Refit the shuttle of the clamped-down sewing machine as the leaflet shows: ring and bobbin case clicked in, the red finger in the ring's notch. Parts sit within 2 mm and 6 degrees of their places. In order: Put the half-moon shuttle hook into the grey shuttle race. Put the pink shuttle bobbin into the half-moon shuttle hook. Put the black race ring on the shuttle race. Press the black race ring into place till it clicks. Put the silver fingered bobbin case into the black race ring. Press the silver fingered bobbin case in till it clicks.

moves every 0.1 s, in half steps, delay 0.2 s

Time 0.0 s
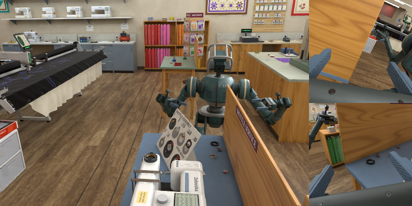C520 R552671716578507438440483422110e533718800 L676658680400507503502486599110e734708730

hold
R500496500 L500496500
R500486500e500486500 L500486500e500486500
R500472500e502472500 L500472500e500472500
R500460500e500460500 L500460500e500460500
R500450500e496456499 L500450500e501454496
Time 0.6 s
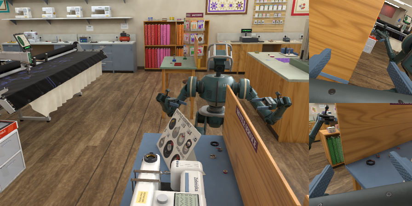C520 R552669716578507438440483422110e533717800 L676656680400507503502486599110e734707730

R500446500e493452497 L500446500e503450495
R500454500e498454498 L500452500e502454498
R500458500e500458500 L500458500e500458500
R500460500e500458500 L500460500e500460500
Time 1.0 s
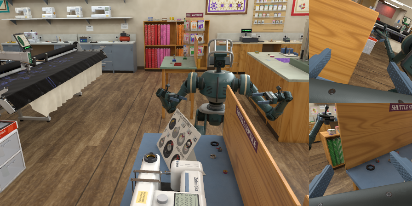C520 R552660716578507438440483422110e532708800 L676647680400507503502486599110e734698729

R500458500e500458500 L500458500e500458500
R500460500e502458500 L500458500e500458500
R500460500e502458500 L500460500e498458502
R500460500e502458500 L500460500e498460502
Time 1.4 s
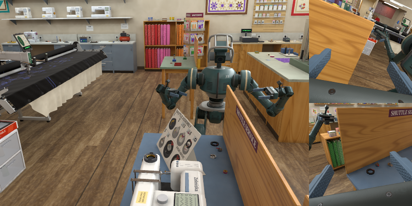C520 R552649716578507438440483422110e532699800 L676636680400507503502486599110e734689729

R500456500e500456500 L500458500e500458500
R500456500e500456500 L500456500e500458500
R500460500e502458502 L500460500e500458502
R500470500e509462505 L500470500e497464507
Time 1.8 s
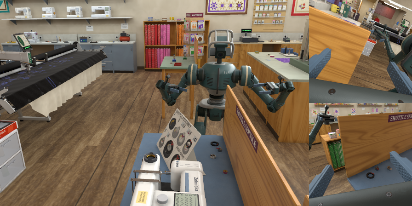C520 R552640716578507438440483422110e532690800 L676627680400507503502486599110e734680729

R500484500e509476505 L500484500e497478507
hold
hold
hold
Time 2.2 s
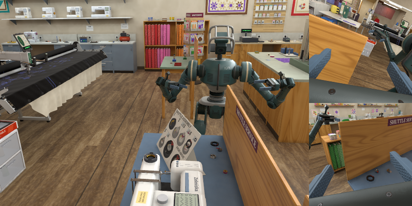C520 R552635716578507438440483422110e533682800 L676622680400507503502486599110e734672730

hold
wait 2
L497502496501500496500
L494506491506498489500
L491512483509496482500
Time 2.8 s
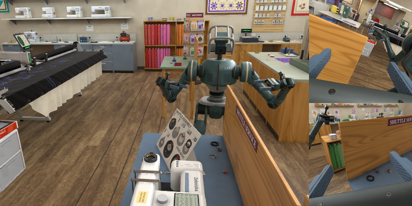C520 R552635716578507438440483422110e533682800 L676622680400507503502486599110e734672730

L492518477512496474500
L493524471517492467500
L500530464519486460500
L509538458521480456500
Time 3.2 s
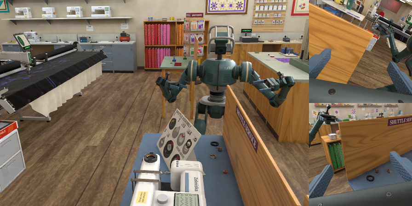C520 R552635716578507438440483422110e533682800 L674625676402519502498480598110e738667728

L526544453522474450500e547416490
L546548449521466446500e551406499
L570546449521458446500e548400510
L595544451519452446500e544400521
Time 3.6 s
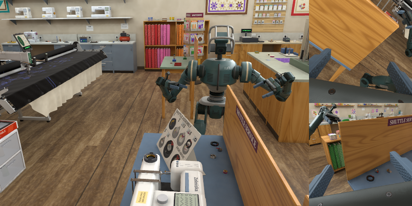C520 R552635716578507438440483422110e533682800 L676632668413550495477469592110e746653725

L620538455517446446500e540400532
L640530464515440447500e533404537
L658518477512436449500e531406547
L669506493508434454500e522412555
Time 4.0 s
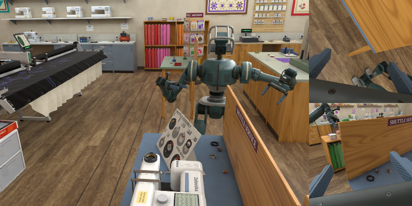C520 R552635716578507438440483422110e533682800 L692641659439577482442472576110e756632728

L672496509507436460500e518426560
L664490522504440465500e510436559
L652486533503444469500e506448560
L635486540501450473500e503460552
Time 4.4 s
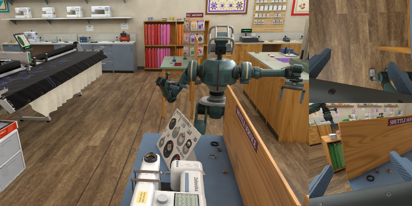C520 R552635716578507438440483422110e533682800 L730644655487595470406497533110e761613740

L613484541501458480500e500466547
L587486536499468484500e499472539
L558490529500478490500e499484527
L529494515501488494500e500496512
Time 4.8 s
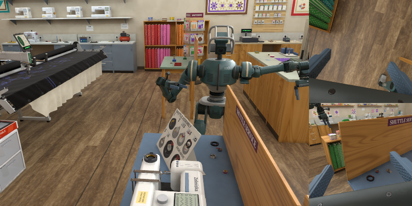C520 R552635716578507438440483422110e533682800 L757641662513595471401514499110e762604752

hold
L500500500
hold
hold
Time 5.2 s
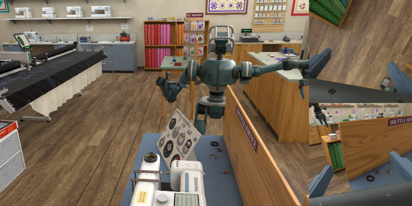C520 R552635716578507438440483422110e533682800 L767639667524594474403520485110e761602755

hold
B500498500
B499495501
B498492501
B497489501
L500500500 B497486502
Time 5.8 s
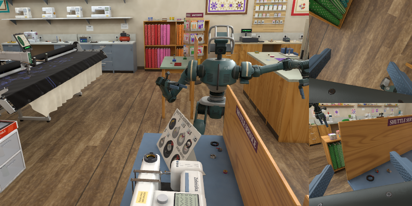C520 R552635716578507438440483422110e532682801 L767639668524594474403520486110e761602755

B496484503
B496481503
B495478503
B495475503
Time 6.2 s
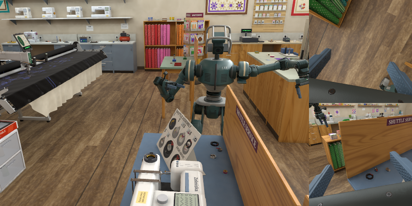C520 R548635718578507438440483422110e527682802 L763639670524594474403520485110e756602759

B494473503
B494471504
B493469505
B493467505
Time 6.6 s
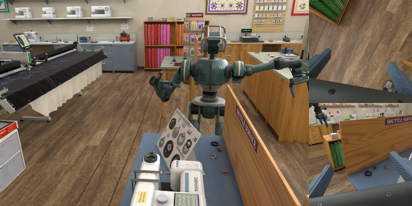C520 R539635721579507439441483421110e517682806 L755639676524594474403520484110e747602764

B492466504
B492464505
B492463505
B491461505
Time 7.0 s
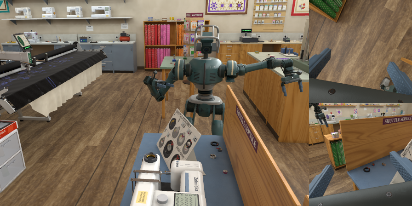C520 R528635726580507440442483420110e504682810 L744639683524594475404520483110e734602772

B491460505
B491460506
B491460506
B491459506
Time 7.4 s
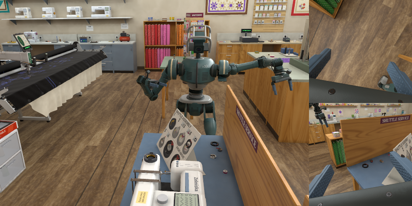C520 R512635732581507441443483420110e489682816 L729639693525594475404520481110e719602780

B491459506
B491459506
B491460505
B491460505
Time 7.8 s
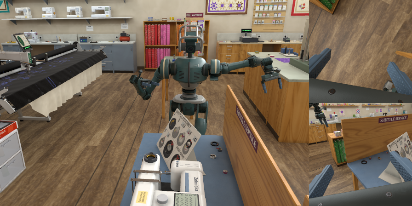C520 R497635737582507443445483419110e472682821 L715639702525594475404520480110e703602789

B492461505
B492463505
B492464505
B492465505
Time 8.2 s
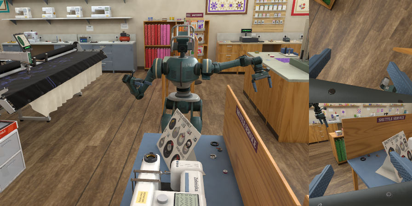C520 R484635742583507444446483418110e456682825 L702639710526594476405520478110e687602798

B493467505
B493469504
B494471504
B494473504
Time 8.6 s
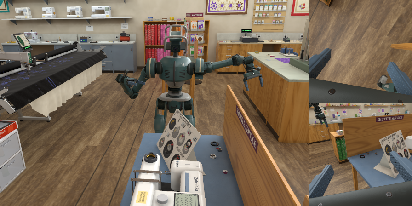C520 R470635747583507445447483417110e442682829 L689639718526594476405520477110e674602805

B494475504
B495478503
B496481502
B496484502
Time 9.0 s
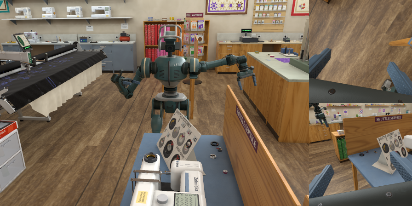C520 R459635750584507446448483416110e430682832 L677639724526594477405521476110e663602811

B497486502
B498489502
B498492501
B499495501
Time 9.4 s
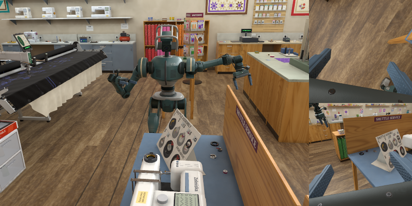C520 R452635752584507447449483416110e424682834 L671639728526594477405520475110e656602814

hold
B501498500
B502497500
B504494500
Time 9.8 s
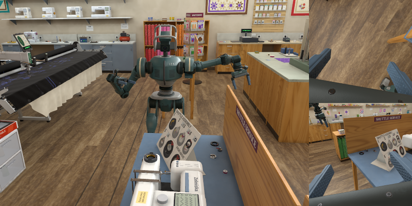C520 R450635753585507447449483416110e421682834 L669639729526594477405520475110e653602815

B505491501
B507488501
B509486501
B511483501
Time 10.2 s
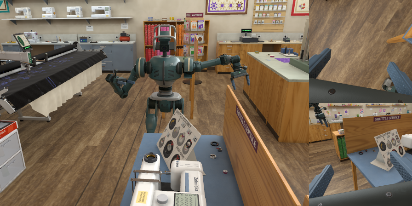C520 R448635751585507447449483416110e419682833 L667639728526594477405520475110e651602814

B512481501
B514479501
B515477502
B516474502
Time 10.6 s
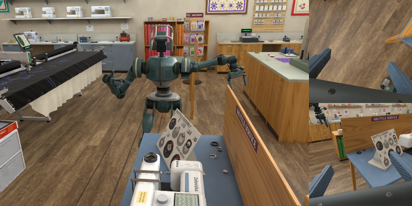C520 R441635748585507447449483416110e411682829 L660639725526594477405520474110e644602811

B518472502
B519471502
B520469502
B521467502
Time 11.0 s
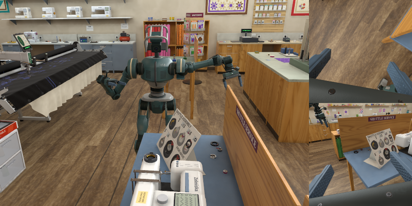C520 R430635742585507448450483415110e400682823 L649639720527594477406520474110e632602806

B522465502
B523464503
B524463503
B525462503
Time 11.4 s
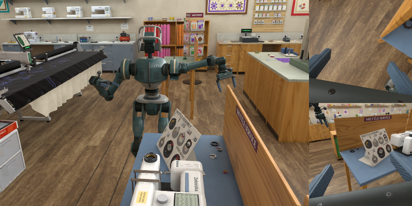C520 R416635734585507448450483415110e385682815 L635639713527594477406520473110e618602799

B525461502
B526460503
B526460503
B526459503
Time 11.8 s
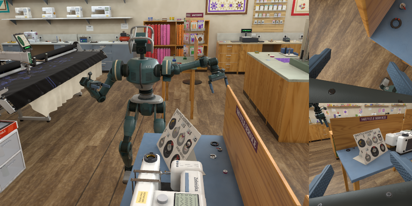C520 R399635724586507449451483415110e368682806 L619639706527594477406520473110e601602792

B526459502
B527459503
B527459503
B526459503
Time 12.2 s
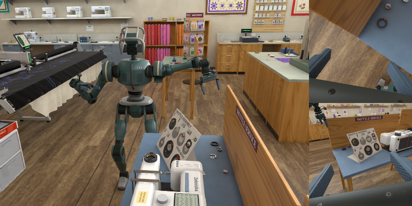C520 R382635714586507450452483414110e350682795 L601639697527594478406520472110e583602783

B526459503
B526460503
B526460503
B525461502
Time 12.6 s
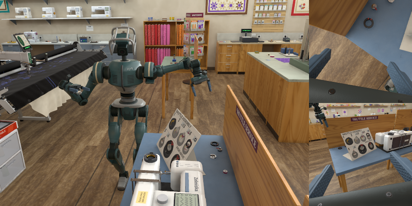C520 R364635704587507451452483414110e332682785 L584639689527594478407520471110e565602775

B524463502
B523464502
B522465503
B521467503
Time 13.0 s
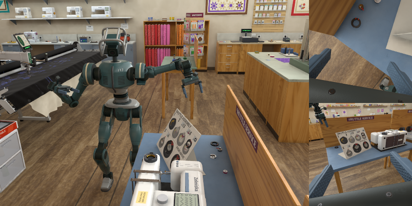C520 R349635695587507451453483414110e315682774 L569639681528594478407521470110e548602766

B520469502
B520470502
B518472502
B517474502
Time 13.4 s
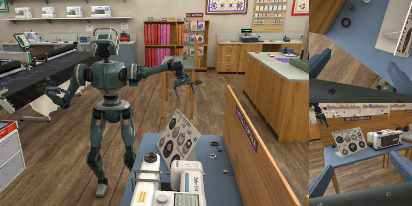C520 R333635685587507452454483413110e300682765 L553639674528594478407520470110e533602759

B515476501
B514478501
B512481502
B511483502
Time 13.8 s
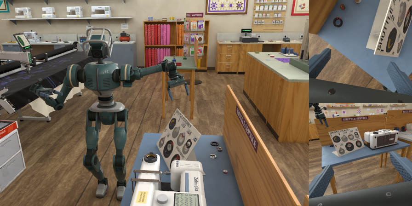C520 R323635679588507452454483413110e288682758 L543639668528594478407520469110e521602753

B509485501
B508488500
B506491500
B505493501
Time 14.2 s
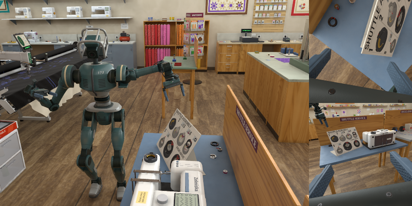C520 R315635674588507453454483413110e281682753 L535639664528594479407520469110e514602749

B503495501
hold
hold
hold
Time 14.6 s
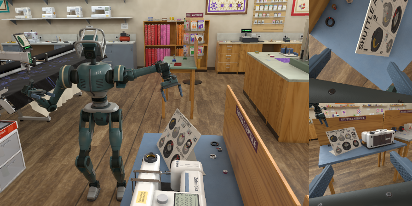C520 R312635671588507453455483413110e277682751 L532639662528594479407520469110e510602747

hold
hold
E502500
E517502
E546507
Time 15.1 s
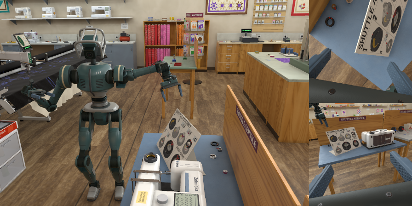C520 R312635672588507453455483413110e277682751 L532639662528594479407520469110e510602747

E581512
E612516
E631518
E635519
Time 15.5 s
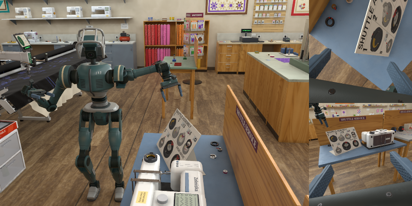C520 R312635672588507453455483413110e277682751 L532639662528594479407520469110e510602747

E623517
E596514
E559508
hold
